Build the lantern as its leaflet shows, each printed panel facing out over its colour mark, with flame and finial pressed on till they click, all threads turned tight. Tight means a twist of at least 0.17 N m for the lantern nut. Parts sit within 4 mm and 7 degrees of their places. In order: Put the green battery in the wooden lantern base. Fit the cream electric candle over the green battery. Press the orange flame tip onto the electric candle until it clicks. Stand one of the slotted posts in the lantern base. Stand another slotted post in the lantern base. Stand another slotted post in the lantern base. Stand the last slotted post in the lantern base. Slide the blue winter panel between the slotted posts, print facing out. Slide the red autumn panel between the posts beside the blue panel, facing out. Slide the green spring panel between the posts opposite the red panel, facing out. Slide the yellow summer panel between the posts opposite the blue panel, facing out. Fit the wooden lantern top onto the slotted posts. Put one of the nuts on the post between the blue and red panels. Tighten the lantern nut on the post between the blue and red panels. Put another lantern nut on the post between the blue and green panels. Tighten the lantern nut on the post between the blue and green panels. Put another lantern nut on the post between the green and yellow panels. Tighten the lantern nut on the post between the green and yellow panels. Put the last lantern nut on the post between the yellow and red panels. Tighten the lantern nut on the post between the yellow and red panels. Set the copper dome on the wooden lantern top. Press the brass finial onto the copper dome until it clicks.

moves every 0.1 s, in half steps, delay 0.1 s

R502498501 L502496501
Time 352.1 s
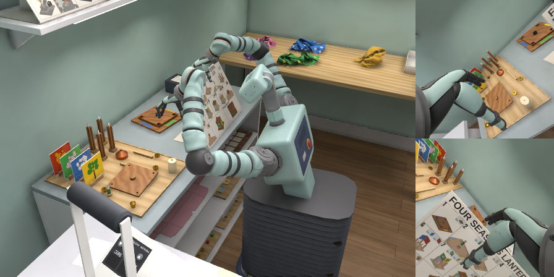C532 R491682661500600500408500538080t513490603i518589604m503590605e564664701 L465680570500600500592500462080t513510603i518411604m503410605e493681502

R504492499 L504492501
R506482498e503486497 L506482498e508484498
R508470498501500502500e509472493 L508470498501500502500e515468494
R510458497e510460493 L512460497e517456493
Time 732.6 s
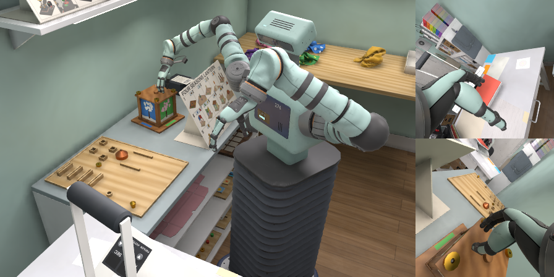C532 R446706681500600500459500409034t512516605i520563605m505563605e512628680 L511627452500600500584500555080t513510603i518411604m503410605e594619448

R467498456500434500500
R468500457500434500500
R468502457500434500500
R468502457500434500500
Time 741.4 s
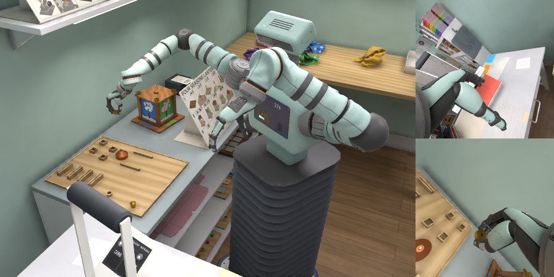C532 R398706627500600501409500541017t513524604i520554605m505554605e476635660 L511627451500600500584500555080t513510603i518411604m503410605e594619448

B498499501
B493497504
Rt500513496m500495498 B486494509
B479490514
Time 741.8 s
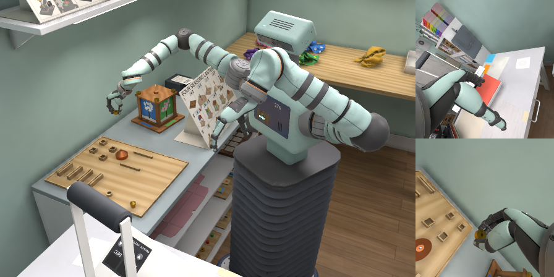C532 R398706627500600501409500541017t513524604i520554605m505554605e476635660 L511627452500600500584500555080t513510603i518411604m503410605e595619449

B472486518
B465483523
B459480527
B454477530
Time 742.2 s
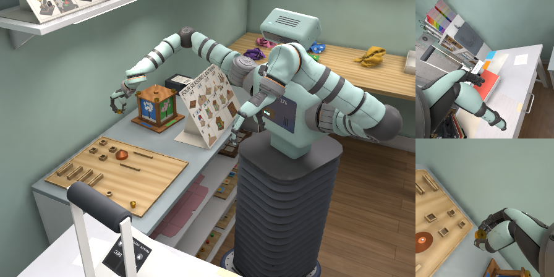C532 R402705628500600501407500537017t512524604i520554605m505554605e479635667 L523627458500600500581500559080t513510603i518411604m503410605e609619462

B449474533
B445472536
B442471537
B440470539
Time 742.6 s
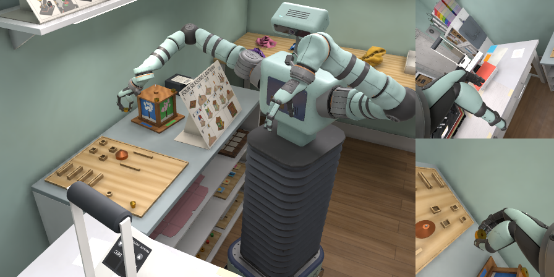C532 R409705632500600501404500528017t512524604i520554605m505554605e481635678 L546627475500600500575500566080t513510603i518411604m503410605e631619488

B438469540
B438468541
B438468540
B439469539
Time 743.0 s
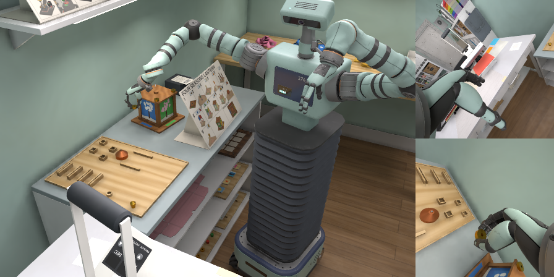C532 R418705639500600501401500514017t512524604i520554605m505554605e483635692 L575627502500600500565500576080t513510603i518411604m503410605e655619522

B441470538
B445472537
B448474534
B452477531
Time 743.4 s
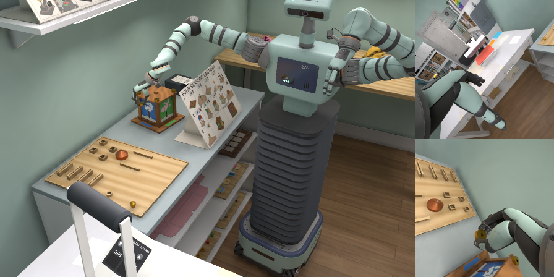C532 R424705646500600500400500502017t512524604i520554605m505554605e483635706 L597626529500600500556500583080t513510603i518411604m503410605e674619557

B458479527
B464482524
Rt502512496 B470485520
B476489515
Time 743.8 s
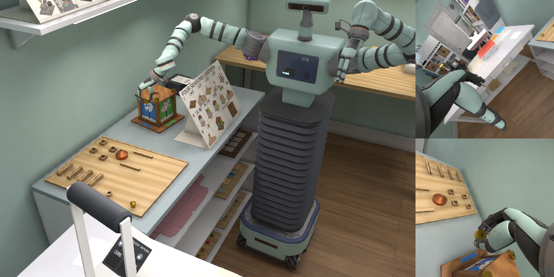C532 R429705652500600500400500494017t512524604i520554605m505554605e482635716 L611626550500600500549500587080t513510603i518411604m503410605e685619584

B483492510
B491496506
hold
hold
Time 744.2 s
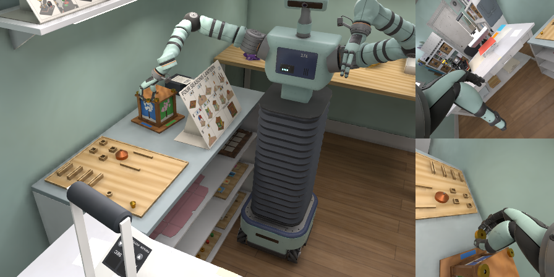C532 R431705654500600500400500490017t513524604i520554605m505554605e482635720 L616626559500600500545500589080t513510603i518411604m503410605e689619596

hold
hold
hold
hold
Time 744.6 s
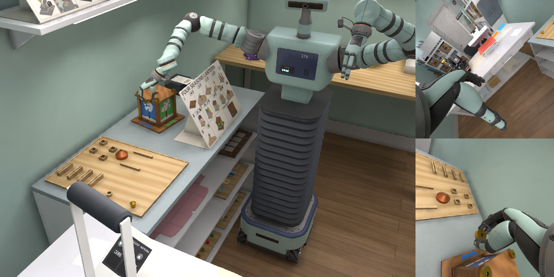C532 R431706653500600501400500490017t513524604i520554605m505554605e482635720 L616627557500600500545500589080t513510603i518411604m503410605e690619596

hold
hold
hold
R501496532500496500500
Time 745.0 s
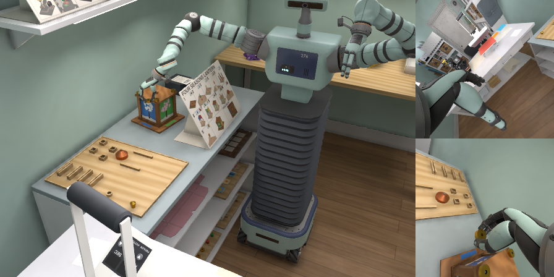C532 R431705653500600500400500490017t513524604i520554605m505554605e482635720 L616627558500600500545500589080t513510603i518411604m503410605e690619596

R502494570500490500500
R501490597500486500500
R500490613500484500500
R499488615499480498500
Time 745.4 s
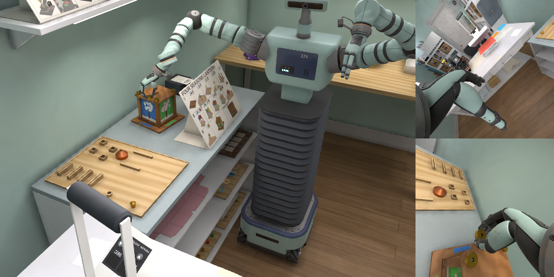C532 R430705666500600501401500484017t513524604i520554605m505554605e485636733 L616627557500600500545500589080t513510603i518411604m503410605e690619596

R498486613499476498500
R504490611500474500500e560514589
R510494609500474500500e560516578
R511498600500478500500
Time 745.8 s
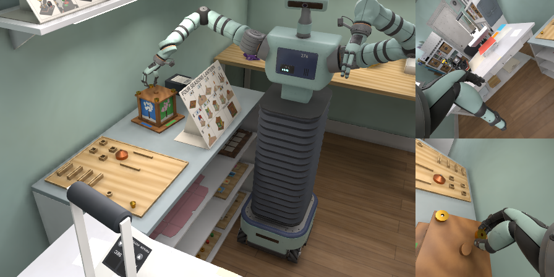C532 R430703691500600500406500467017t513524604i520554605m505554605e497637754 L616627558500600500545500589080t513510603i518411604m503410605e689619596

R510498586500484500500e544494539
R507506559500490500500e526486518
R504514535500494500500e510486503
R504510516
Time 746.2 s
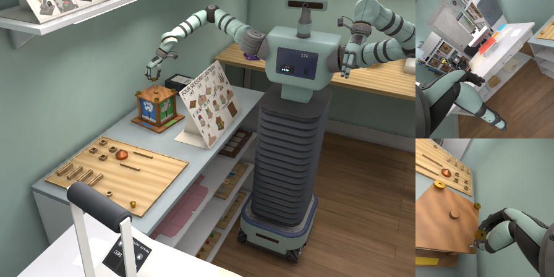C532 R432704709499600500411499455017t513524604i520554605m505554605e507637764 L616627558500600500545500589080t513510603i518411604m503410605e689619596

hold
hold
hold
hold
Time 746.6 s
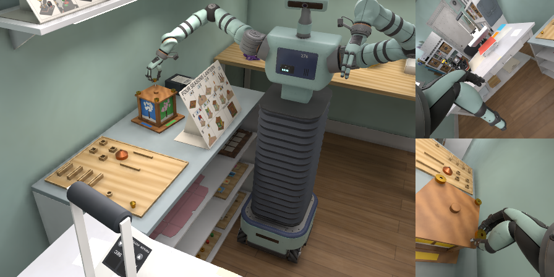C532 R432706711500600500411500454017t513524604i520554605m505554605e507636764 L616627557500600500545500589080t513510603i518411604m503410605e689619596

hold
hold
R504498499
hold
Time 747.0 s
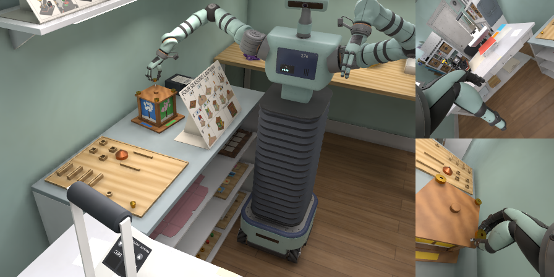C532 R432706711500600500411500454017t513524604i520554605m505554605e507636764 L616627558500600500545500589080t513510603i518411604m503410605e689619596

hold
hold
R505498507
R505504509e501492497
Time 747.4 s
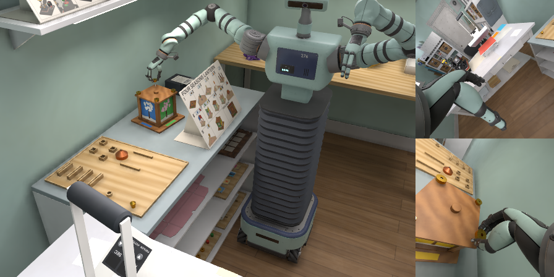C532 R432706711500600500411500454017t513524604i520554605m505554605e507636764 L616627558500600500545500589080t513510603i518411604m503410605e689619596

R504506505e497488492
R504506501e495492493
R503504501
R503504503
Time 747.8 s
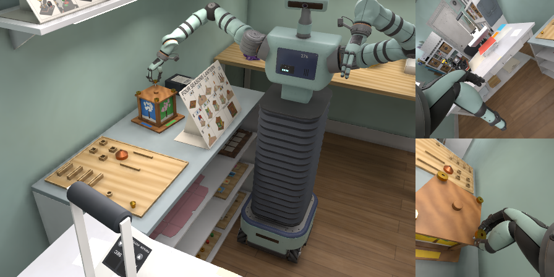C532 R432708712500600500411500454017t513524604i520554605m505554605e507635763 L616627557500600500545500589080t513510603i518411604m503410605e689619596

R503502501
R503502501t502512497i498491497
R503502501
R503502501
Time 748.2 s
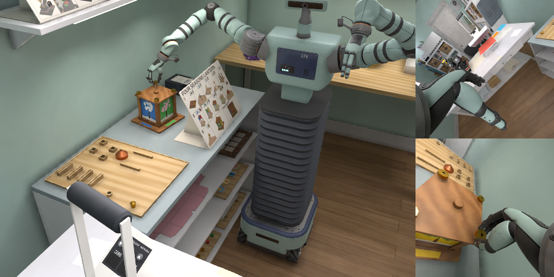C532 R432710712500600500411500454017t513524604i520554605m505554605e507635763 L616627558500600500545500589080t513510603i518411604m503410605e689619596

hold
hold
hold
R503498501
R503502501t501514496
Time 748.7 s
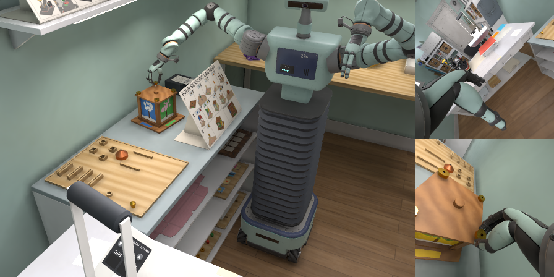C532 R432710712500600500411500454017t513524604i519554605m505554605e506635762 L616627558500600500545500589080t513510603i518411604m503410605e689619596

hold
R503498501500506500500
R504498501501534497500
R504498501501566497500e486494486
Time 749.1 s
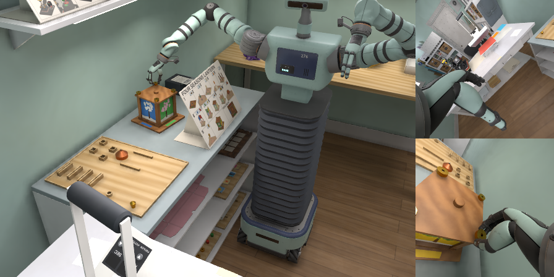C532 R432711712500600500409500459017t513524604i519554605m505554605e506634762 L616627558500600500545500589080t513510603i518411604m503410605e689619596

R503496501501586502500
R501496502501600502500
R501498502501608502500e453506451 L503496503
R501498502503612501500
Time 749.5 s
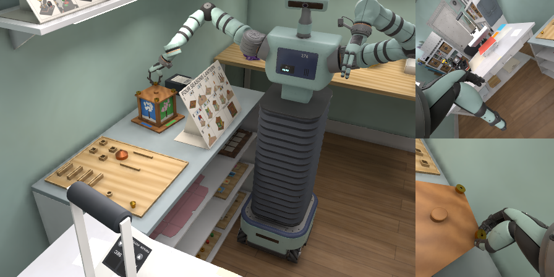C532 R432711712501600500403501525017t512524604i519554605m505554605e501633757 L616627557500600500545500589080t513510603i518411604m503410605e689619596

R501496502503612501500
R503496501502612499500
R503498501502612499500
R503498501502612499500
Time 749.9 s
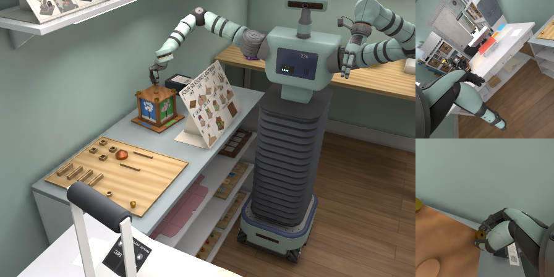C532 R432711712500600499454501589017t512524604i519554605m505554605e490635743 L616627557500600500545500589080t513510603i518411604m503410605e689619596

R504496501502612499500
R504496501500612500500e470520428
R503498501501610502500
R502496499503610501500
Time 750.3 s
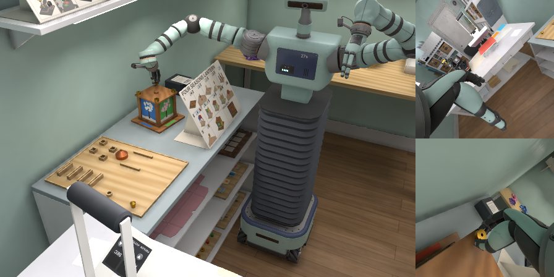C532 R432711712500600499537501593017t512524604i519554605m505554605e482640728 L616627558500600500545500589080t513510603i518411604m503410605e690619596

R503496501502592499500t502509498i500495499m500497499
R502496499500548500500t501501500i500499500m500499500
R503496501t500499500i500501500m500501500
Rt500498500i499501500m500501500
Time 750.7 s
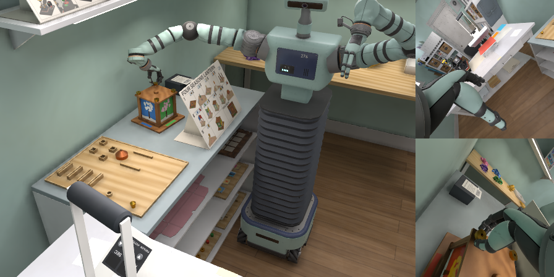C532 R432711712500600500580500561019t512523604i520554605m505554605e479645719 L616627558500600500545500589080t513510603i518411604m503410605e690619596

R503498501500500500500t500498500i500502500m500502500
R503498501t501498500i500503500m500503500
Rt501494500i500507500m500507500
Ri500506500
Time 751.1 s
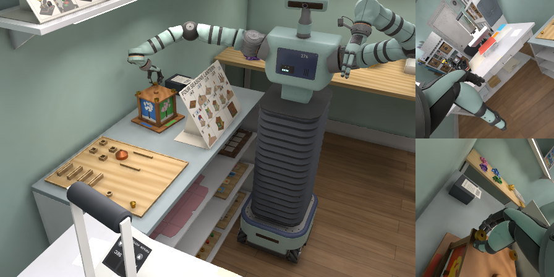C532 R432711712501600500580499560024t512520604i519557605m505557605e479646719 L616627558500600500545500589080t513510603i518411604m503410605e690619596

Rm500505500
Ri501502500
hold
hold
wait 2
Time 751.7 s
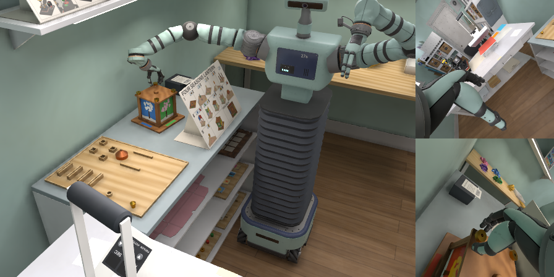C532 R432711712501600500580500561035t512516604i520563605m505563605e479646719 L616627558500600500545500589080t513510603i518411604m503410605e690619596

R503496501500454500500
R503496503500410500500
R505494502498396501500
R504494501498394501500
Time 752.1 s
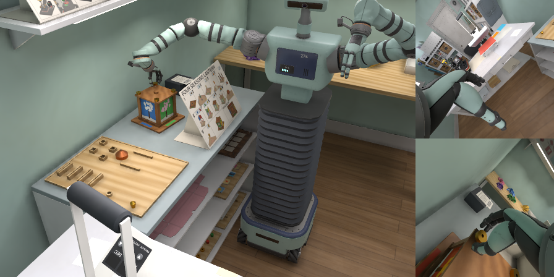C532 R432712712501600500546500589035t512515604i520563605m505563605e481642723 L616627558500600500545500589080t513510603i518411604m503410605e690619596

R504496501501394502500
R504496501500396500500
R502496499500396500500
R502498499498396501500
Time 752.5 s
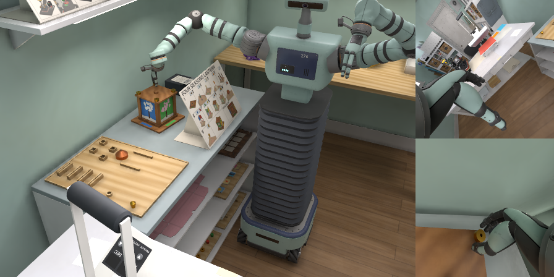C532 R432711712500600501467500594035t512515604i520563605m505563605e486637737 L616627558500600500545500589080t513510603i518411604m503410605e690619596

R503498501497396499500
R503496503499396498500e550490569
R503496503498396501500
R503498503498396501500
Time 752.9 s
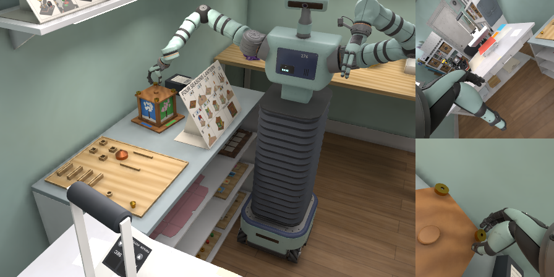C532 R432711711501600501409500542035t512515604i520563605m505563605e496634751 L616627558500600500545500589080t513510603i518411604m503410605e689619596

R503498503497394499500e544500546
R503498503497402497500t500503500i500497500m500497500
R499494504496440501500t500506500i500495500m500495500
Ri500495500
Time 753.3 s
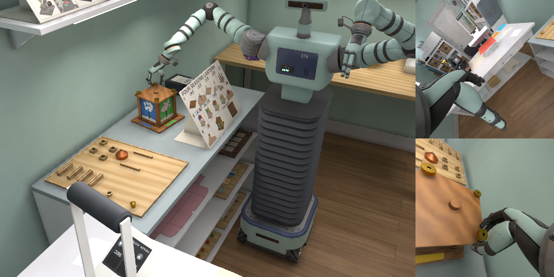C532 R433712711500600501405501469032t512517604i520561605m505562605e505633760 L616627558500600500545500589080t513510603i518411604m503410605e689619596

Rt500505500i500495500m500495500
Rt500504500i500495500m500495500
Rt500504500i500495500m500495500
Rt500504500i500495500m500497500
Rt500501500i500499500m500499500
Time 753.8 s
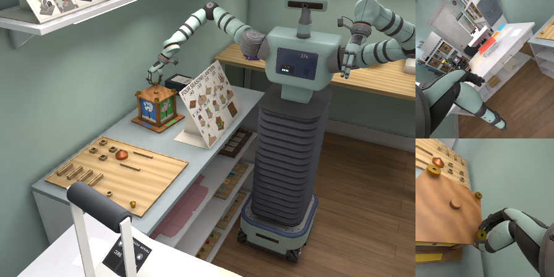C532 R432711712500600500406500466019t513523605i520555606m505555606e505633761 L616627558500600500545500589080t513510603i518411604m503410605e689619596

Rt501507498i499497499m500497498
Rt501513496i499494498m500494497
R503498501500508500500t501515495m500493497
R503498501501544497500i499492498m500492498e489504493
R503498501502584499500
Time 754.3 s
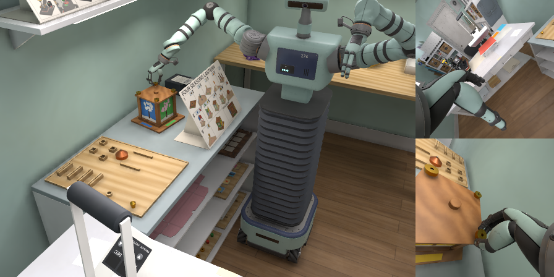C532 R433711712501600500404501473017t513525604i521554605m506555605e505633761 L616627558500600500545500589080t513510603i518411604m503410605e689619596

R500496500501604502500m499491497
R500496500501608502500
R501496502501608502500
R503496501503606501500
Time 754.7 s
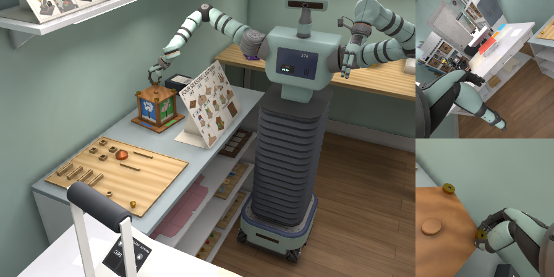C532 R432711712500600499412501547017t512524604i521553605m505554605e498633753 L616627557500600500545500589080t513510603i518411604m503410605e689619596

R503496501502608499500
R503496501502608499500
R504496501502606499500t503515496m500493497
R504496499500606500500
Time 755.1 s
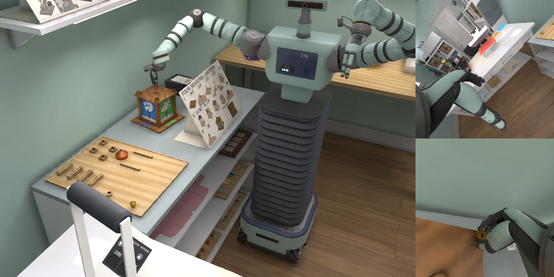C532 R432711712500600500473500596016t512524604i520552605m505554605e488636739 L616627558500600500545500589080t513510603i518411604m503410605e690619596

R504496499500608500500e470522430
R502496499502606499500
R502496499502604499500
R503496501500598500500t501511497i499495498m500495498
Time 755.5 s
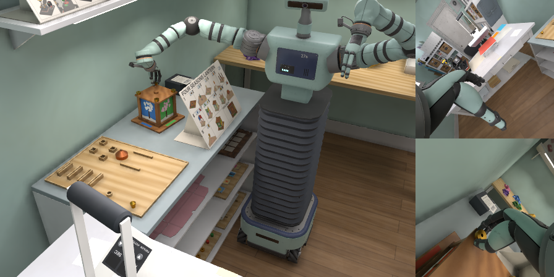C532 R432711712501600500552500585016t513524604i520552605m505554605e481641725 L616627558500600500545500589080t513510603i518411604m503410605e690619596

R503496501501560502500t500504499i500498499m500498499
Rt500499500i500501500m500501500
R504496501500502500500t500498500i500501500m500501500
Rt501498500i500502500m500502500
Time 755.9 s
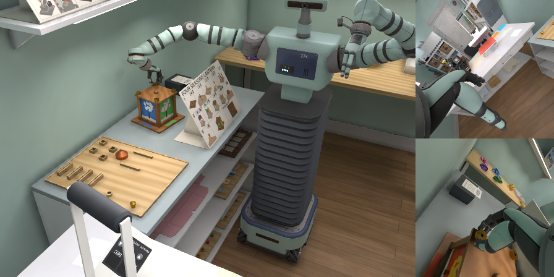C532 R432711712500600500580500560019t512522604i521554605m505555605e479646719 L616627558500600500545500589080t513510603i518411604m503410605e690619596

R503496501t501498500i500502500m500502500
Rt501495500i500508500m500505500
Rt500494500i499509500m500506500
Ri499507500
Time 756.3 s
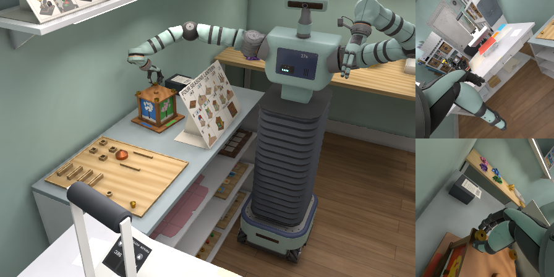C532 R432711711500600500580500560027t513519604i521558605m505559605e479646719 L616627558500600500545500589080t513510603i518411604m503410605e690619596

Rm500503500
Rt500499500
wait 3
R503496501500456500500
R503496501500410500500
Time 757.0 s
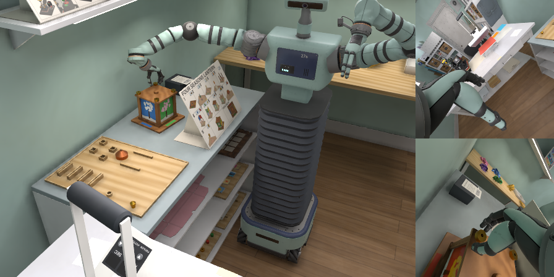C532 R432711711500600500580500561035t512515604i520563605m505563605e479646719 L616627558500600500545500589080t513510603i518411604m503410605e690619596

R505496502500396500500
R505496502500396500500
R504496501498396501500
R502496499498396501500
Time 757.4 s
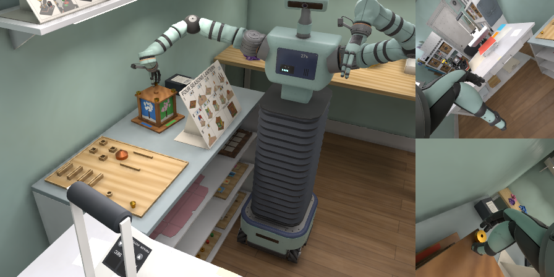C532 R432712712501600501518499598035t513515604i520563605m505563605e483639729 L616627558500600500545500589080t513510603i518411604m503410605e690619596

R503496501500396500500
R503496501500396500500
R504496501498396501500
R505496502497396499500e551490571
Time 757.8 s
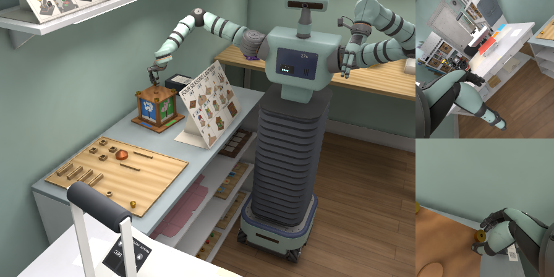C532 R432711711500600501441499581035t513515604i520563605m505563605e490635743 L616627558500600500545500589080t513510603i518411604m503410605e689619596

R503496503497396499500
R503498503497396499500
R503498503497396499500e545502548
R501498504497404499500t500503500i500497500m500497500
